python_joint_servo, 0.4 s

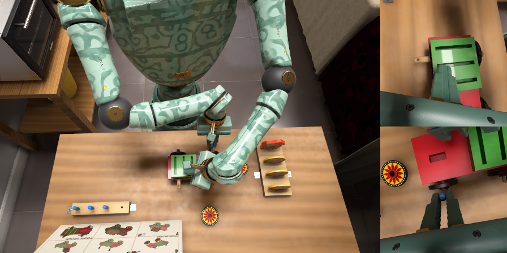R joints 63 1 -97 93 76 -110 143, 380 53 94, 30 -6 -95, -21 -98 0, 11. L joints 64 5 -82 56 117 -81 -55, 458 -55 90, -27 -46 -84, -87 50 1, 0. Torso joints 379. Base. Camera 645 -105 885, -40 11 -91, 24 97 1
right.servo_j([1.106, 0.025, -1.687, 1.620, 1.327, -1.920, 2.496])
right.gripper.move(0.011)
left.servo_j([1.123, 0.095, -1.423, 0.981, 2.043, -1.411, -0.957])
left.gripper.move(0.000)
torso.move(0.379)
base.move(0.000, 0.000, 0.000)

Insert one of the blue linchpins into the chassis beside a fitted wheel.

right.servo_j([1.080, 0.023, -1.696, 1.585, 1.281, -1.875, 2.462])
right.gripper.move(0.000)
left.servo_j([1.114, 0.083, -1.426, 0.954, 2.034, -1.405, -0.971])
base.move(0.000, 0.000, 0.001)
